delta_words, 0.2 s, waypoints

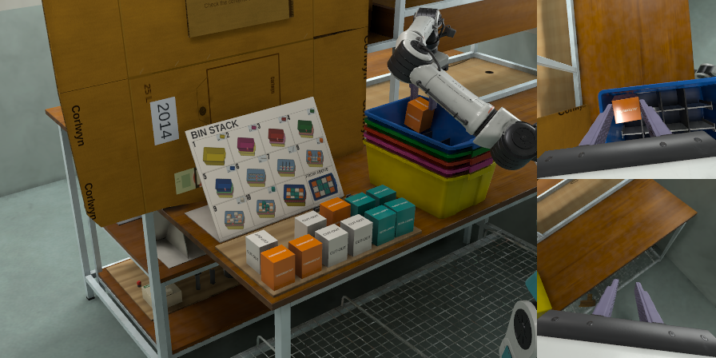R 1086 661 1855, -12 89 44, 97 20 -13, 38. L 442 733 1930, 8 98 20, 62 11 -78, 60. Base. Camera 1869, -1 45 89, 100 2 0

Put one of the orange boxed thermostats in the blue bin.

R near 1 L down 6 near 3 tipaway 0 close 5 B500500500
